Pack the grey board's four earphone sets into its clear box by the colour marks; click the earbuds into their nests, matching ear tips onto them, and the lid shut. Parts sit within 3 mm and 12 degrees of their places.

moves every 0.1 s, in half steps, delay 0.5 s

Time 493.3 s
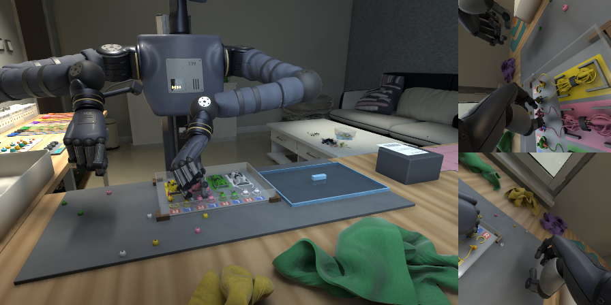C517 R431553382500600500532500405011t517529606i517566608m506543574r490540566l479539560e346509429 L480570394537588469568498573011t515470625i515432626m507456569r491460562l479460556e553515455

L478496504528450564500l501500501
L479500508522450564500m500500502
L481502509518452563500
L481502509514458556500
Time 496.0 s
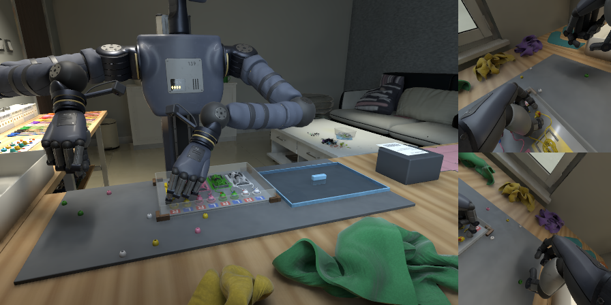C517 R423553380500600500532500405011t517529606i517566608m506543574r490540566l479539560e340507434 L464572394458591502504500600011t515472625i515435626m506456574r490460566l479461560e553535464

Lt499498499i500502499
Lt500495498i501506498m500500499r500500499l500500499
Lt500494498i501507498m500500497r500500497l500500497
Lt500495499i501505499
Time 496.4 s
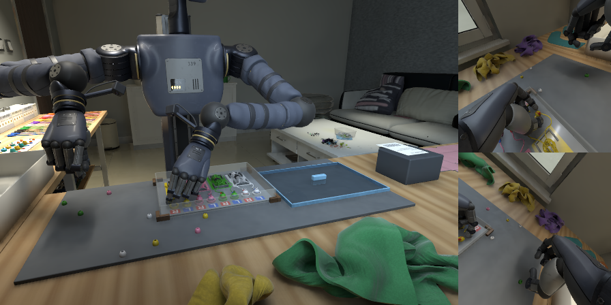C517 R423553380500600500532500405011t517529606i517566608m506543574r490540566l479539560e340507434 L465572394458591502504500600005t515468625i515439626m506456574r490460566l479461560e553535464

Lm500500497r500500497
Lm500500497r500499498l500499498
Lm500500497r500499498
hold
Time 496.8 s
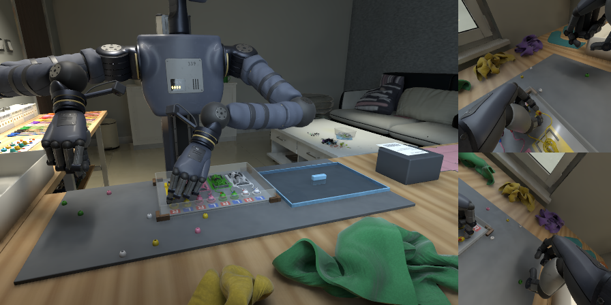C517 R423553380500600500532500405011t517529606i517566608m506543574r490540566l479539560e340507434 L465572394458591502504500600003t515467625i516442626m506456574r490460566l479461559e553535464

L500498500
L497494500500504497500
L497488500497516486500
L494486500492530471500
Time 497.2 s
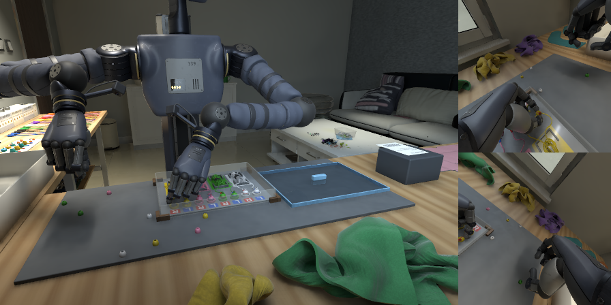C517 R423553380500600500532500405011t517529606i517566608m506543574r490540566l479539560e340507434 L465572394458591502504500600003t515467625i516442626m506456571r490460562l479460556e553535464

L492486500485546454500
L489490503479560443500
L492494506472566439500e477436460
L495498509466566439500e486442471
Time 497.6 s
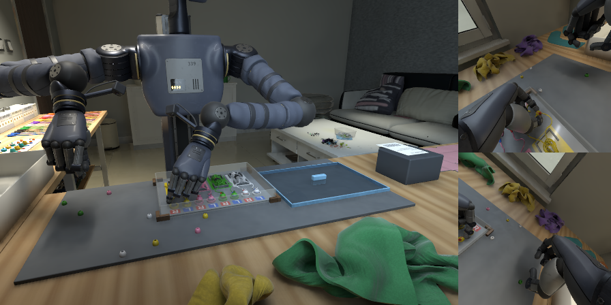C517 R423553380500600500532500405011t517529606i517566608m506543574r490540566l479539560e340507434 L464572394458591502505500600003t515467625i516442626m506456569r490459561l478460555e553535464

L498500514458566445500e492454482
L502502518454564452500
L508506518453560459500
L509510514458552469500t501495498
